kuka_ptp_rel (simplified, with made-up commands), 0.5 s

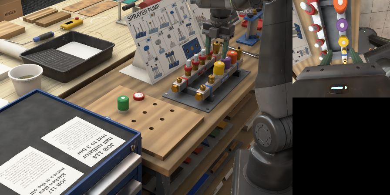R joints 52 22 84 0 74 -120, 283 -398 173, 0 0 -100, -92 38 0, 58. Torso joints 408. Base. Camera 230 1045 846, 19 -83 -53, -97 -22 0

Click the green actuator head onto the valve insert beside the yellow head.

PTP_REL {A1 -15.05, A2 -0.14, A3 1.30, A4 0.04, A5 -1.16, A6 15.04}
